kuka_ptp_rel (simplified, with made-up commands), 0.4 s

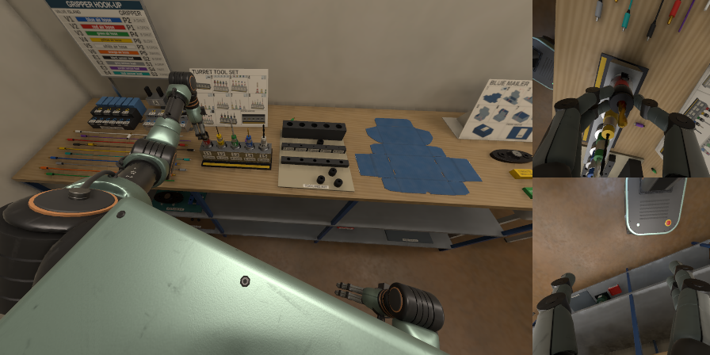R joints -36 10 135 8 -98 -83, 226 -257 47, 1 0 -100, 1 100 0, 126, tips 0 -75 146, 12 74 147, -12 74 147. L joints 42 36 55 27 -102 -164, 557 547 166, 0 -1 -100, 81 59 -1, 26, tips 0 24 144, 12 -17 146, -12 -21 146. Torso joints 869. Base. Head 24 57. Camera 116 30 737, 50 23 -84, 41 -91 0

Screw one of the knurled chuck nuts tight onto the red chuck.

L: PTP_REL {A1 -0.29, A2 0.14, A3 0.44, A4 0.26, A5 0.17, A6 -1.18}
L: GRIP(11.2)
